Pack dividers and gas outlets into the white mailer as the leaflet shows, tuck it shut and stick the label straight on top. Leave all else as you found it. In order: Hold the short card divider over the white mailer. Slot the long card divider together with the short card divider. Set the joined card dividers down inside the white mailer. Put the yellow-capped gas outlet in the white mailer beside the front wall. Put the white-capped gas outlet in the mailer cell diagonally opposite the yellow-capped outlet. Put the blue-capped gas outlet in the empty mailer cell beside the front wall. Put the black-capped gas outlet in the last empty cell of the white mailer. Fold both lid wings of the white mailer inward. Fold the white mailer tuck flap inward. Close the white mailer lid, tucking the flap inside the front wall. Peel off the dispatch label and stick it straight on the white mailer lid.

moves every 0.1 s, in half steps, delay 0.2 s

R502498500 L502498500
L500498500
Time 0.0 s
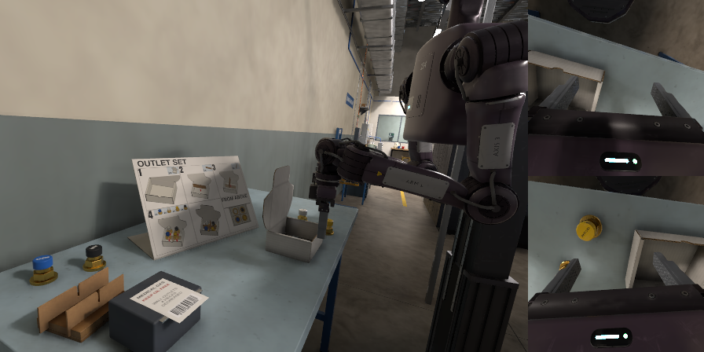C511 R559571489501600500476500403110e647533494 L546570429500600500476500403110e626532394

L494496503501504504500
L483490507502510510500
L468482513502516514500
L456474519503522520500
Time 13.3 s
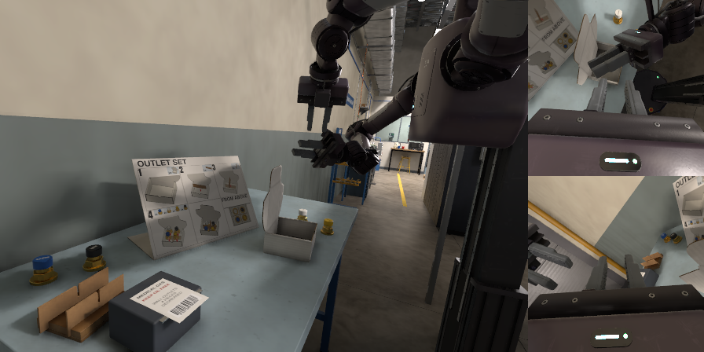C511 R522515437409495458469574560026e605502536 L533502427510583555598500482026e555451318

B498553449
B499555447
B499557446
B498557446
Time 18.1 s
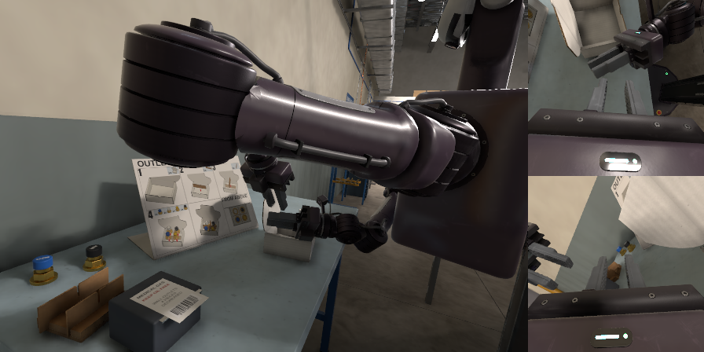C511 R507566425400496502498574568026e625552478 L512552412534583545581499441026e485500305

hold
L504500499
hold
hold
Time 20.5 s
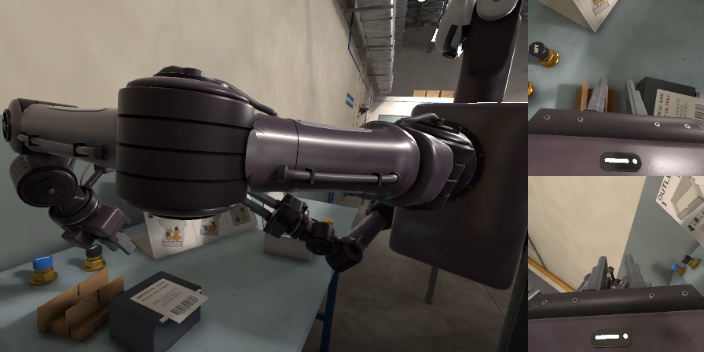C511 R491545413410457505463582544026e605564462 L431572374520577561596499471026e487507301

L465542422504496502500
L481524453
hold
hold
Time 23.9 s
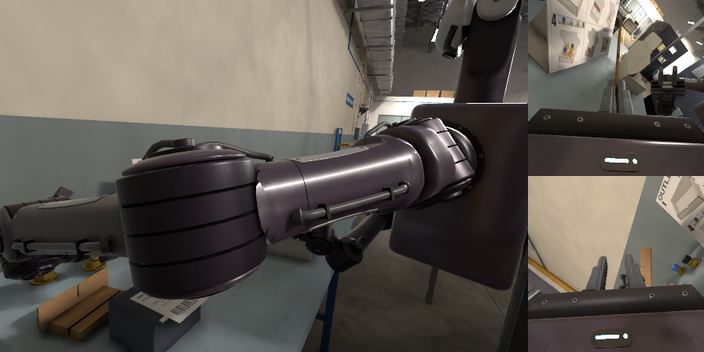C511 R491545413410457505463582544026e605565462 L446557393546507588569434469002e490522297

L563426546511506467500
L570436542509508471500
L582450540509508474500
L573468533506504479500
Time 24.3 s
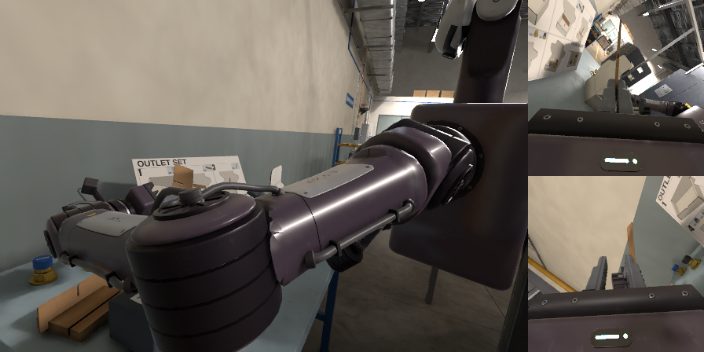C511 R491545413410456505463582544026e605565462 L458542404549487586548422460002e494530295

L537486516
hold
L503498497
hold
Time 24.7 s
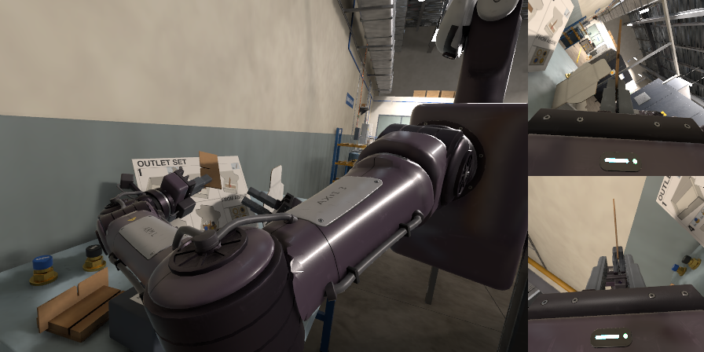C511 R492545413410456505463582544026e605565462 L469536410549478584538418456002e497534293

hold
R466478500
R428460501
R419456501500498500500
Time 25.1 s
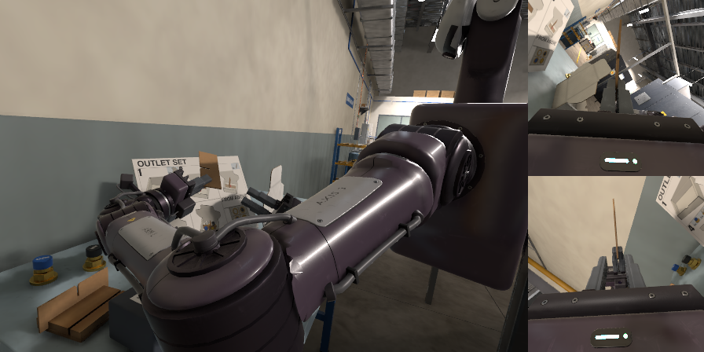C511 R490545413410457505463582544026e603564461 L469536410550478584538418456002e497533293

R429464503500498500481
R456474504
R481484503
R496492501
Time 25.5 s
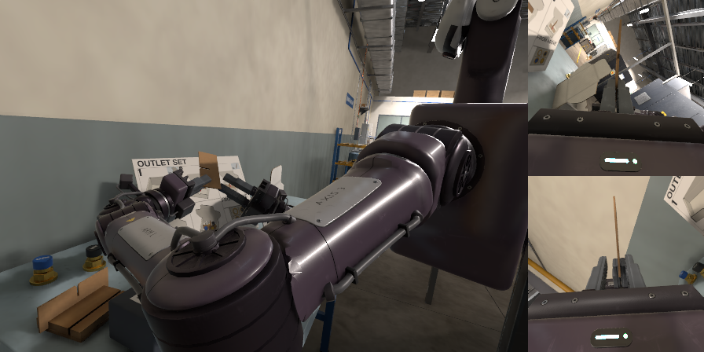C511 R473536414410456504462582543026e593560458 L468537410550478584538418456002e497533293

hold
hold
R504498499501500502495
L502500499500500500500
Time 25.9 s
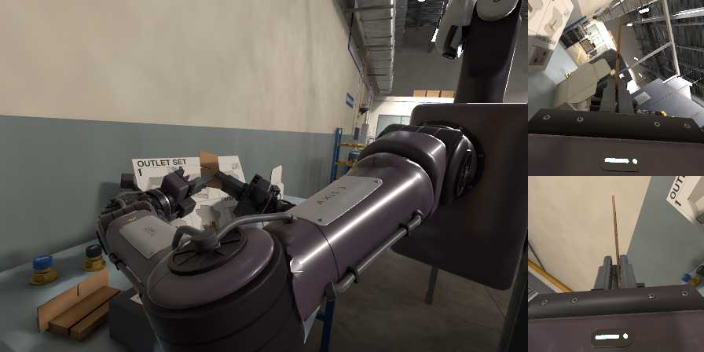C511 R471535414410456504462582543005e592560458 L469536410550478584538418456002e497533293

L503500500500500500524
R506496498498500501500
hold
hold
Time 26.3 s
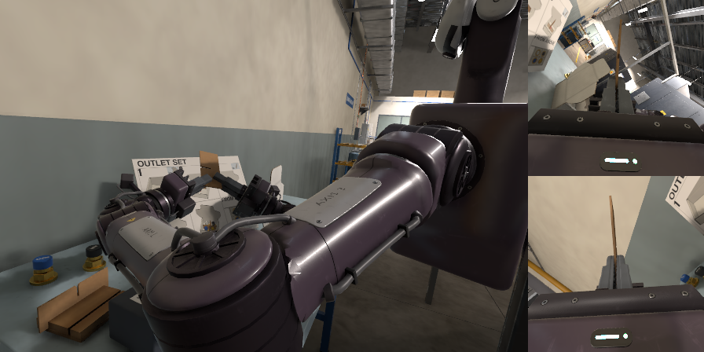C511 R471536414410456504463582544002e592560457 L469536410550477583537419455002e496534293

hold
hold
hold
hold
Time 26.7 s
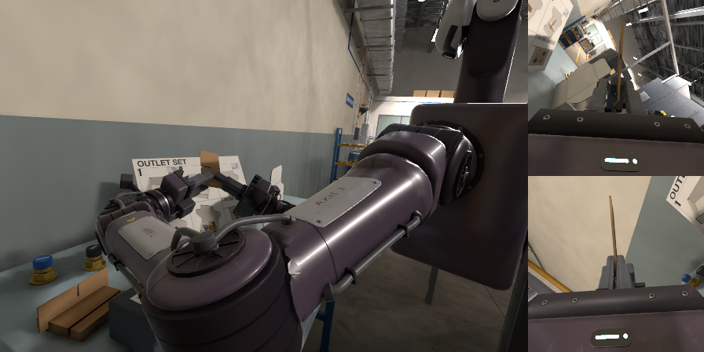C511 R471535414410456504462582543002e592560457 L469537410550477584537418456026e496534293

hold
hold
R504498502
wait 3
L480508462
L457520429498498504500
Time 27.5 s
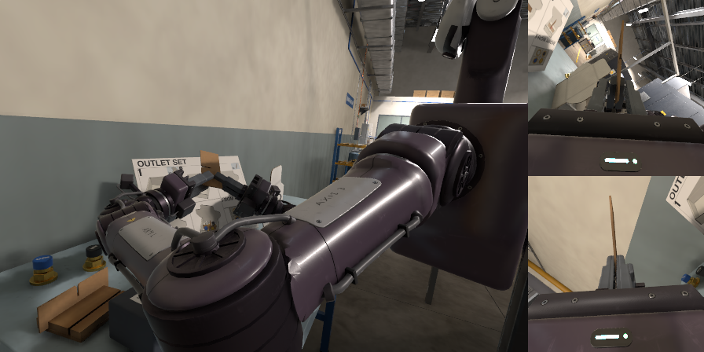C511 R472535414410456504462582543002e592560457 L469537410550477584537418456026e496534293

L440534427494494518500
R504494499 L436544444489490530500
R510474505500500497500e499484517 L446542462489490533500
R518452508499500493500 L461540476491492529500
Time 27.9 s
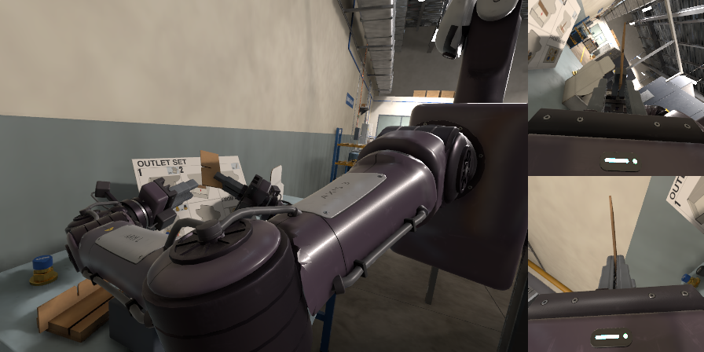C511 R472535414410456504462582544002e592560457 L458543397549485586546421460026e496527291

R521444506499500490500 L466536482491494526500
R521448509501500489500 L469532479490494525500
R520462517504502486500 L473526478488496523500
R522474523505504485500 L479524479490498522500
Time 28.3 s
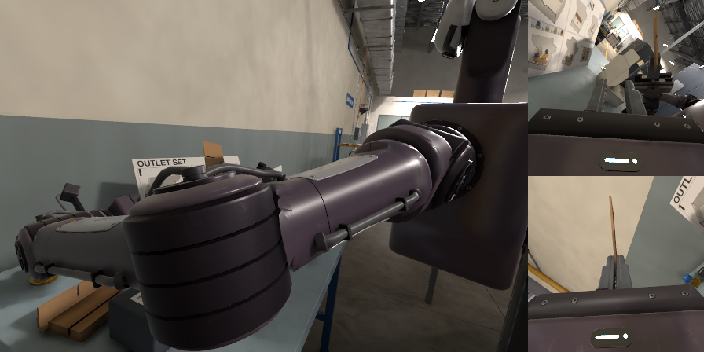C511 R474526415408462505467584543002e594555464 L447552392545501589564430468026e493521293

R525478526504504483500 L480520480491498521500
R525476526506504482500 L479520481491498521500
R526480528506504482500 L477520480490498522500
R531486534507502484500 L478518477488500523500e479484528
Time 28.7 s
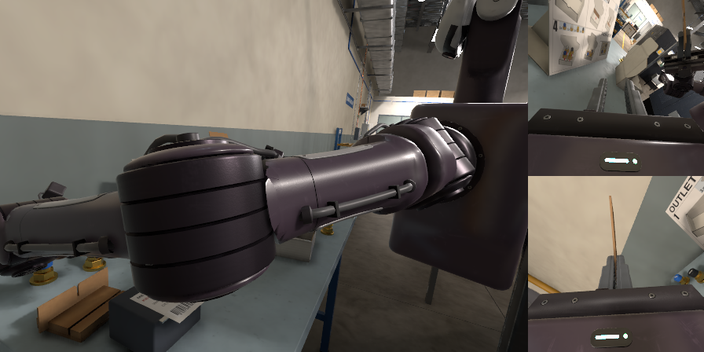C511 R479520420404473506479586547002e599550472 L441558387542515590576440474026e490516296

R537492537507502484500e542470540 L477516473487500524500e479484534
R539494540507502484500 L477514473488500526500
R546494545508502482500 L473516468485504529500
R561492559512504477500 L459518456479506537500e472466553
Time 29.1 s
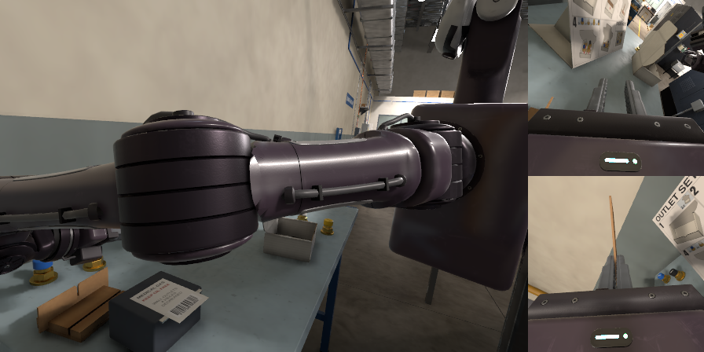C511 R485517428401486507492585552002e608544480 L435562382537530588586452480026e487513300

R574490574513504473500 L447520448475508545500
R579494580513502473500 L443530446474512546500
R580496579512500474500 L441540450471514546500
R580496579512500474500 L441558456470516544500
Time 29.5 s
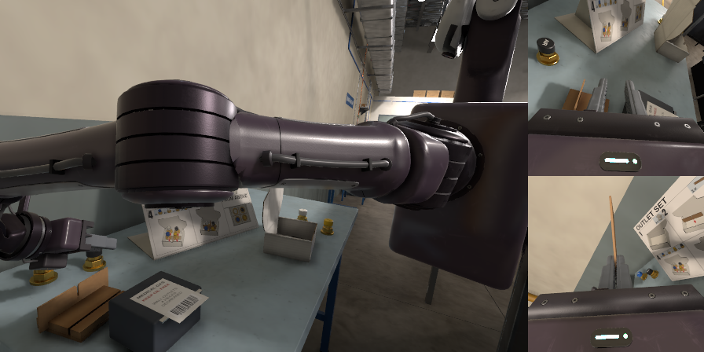C511 R499516442401503510508580559002e629536488 L424568371529553580595476481026e482505310

R582498577513502473500 L450562466475514535500
R582498577513500473500 L474536482486508520500
R583498576514498470500 L496510495495502507500
R588500572514498467500
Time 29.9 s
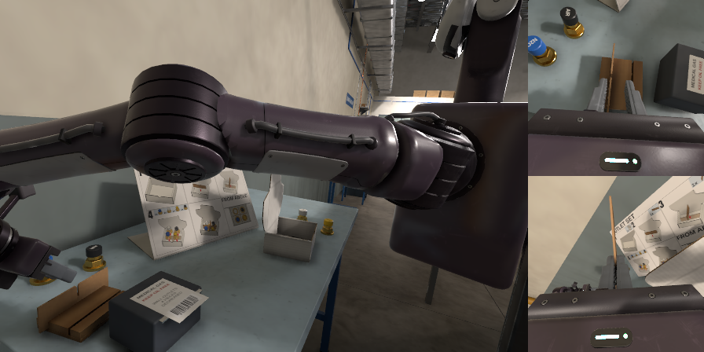C511 R517515460403521512523571567002e650523489 L412579362519574565596499473026e480504318

R590506568517496464500
R592516561520494456500
R587526547521492451500
R574540519521488448500e479472510 Le498502504
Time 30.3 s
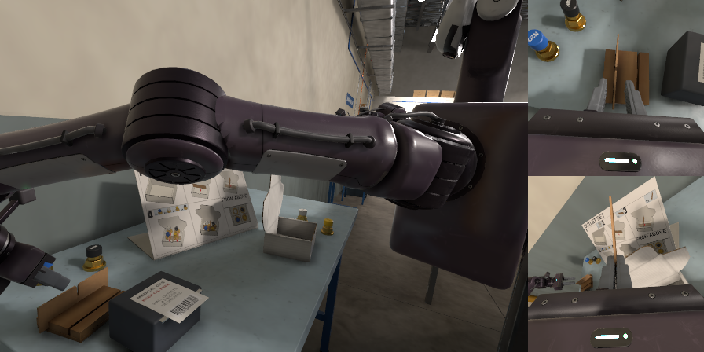C511 R537516476411544514538554575002e665513485 L412579362518575564596500473026e480505318

R556552492521486448500e460466518
R537564476518486453500e452462518
R525576471515486456500e454450513
R520588486513488463500e471462509
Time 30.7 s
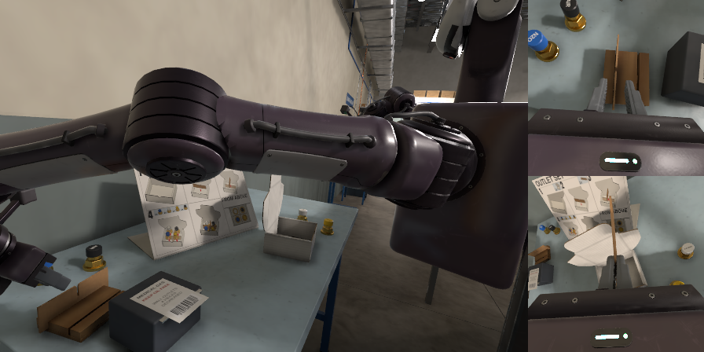C511 R551525479432571517547524585002e660506487 L412579362518575564596500473026e480505318

R518600506511490472500e484478500
R515608521507492481500e499494498
R511606535505496488500e506512500
R507600542503498495500e508530501
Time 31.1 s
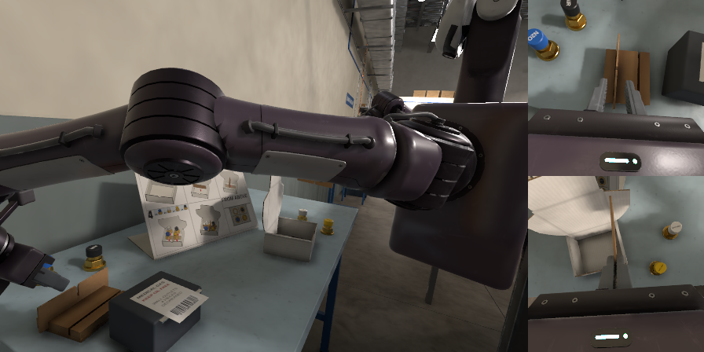C511 R555547477451585520543504590002e657501488 L412580362518575564596500473026e480504317

R505596543e511534498
R505564530503500500500
R503522513
hold
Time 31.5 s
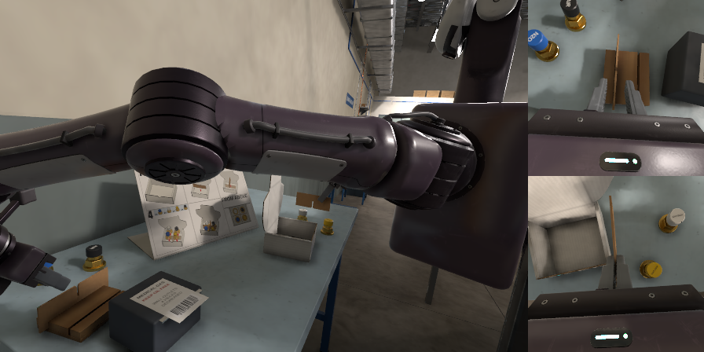C511 R556569486455587521542500591002e660506487 L412580362518575564596500473026e480505317

hold
hold
R503500500
hold
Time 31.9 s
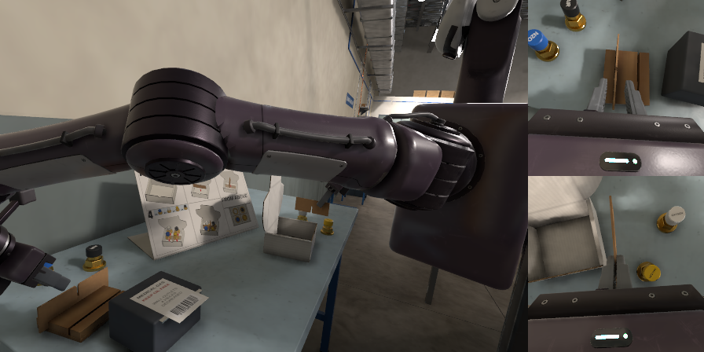C511 R556570487455587522542499591002e660506487 L412580362518575564596500473026e480505317

R502500499
hold
hold
hold
L504522502
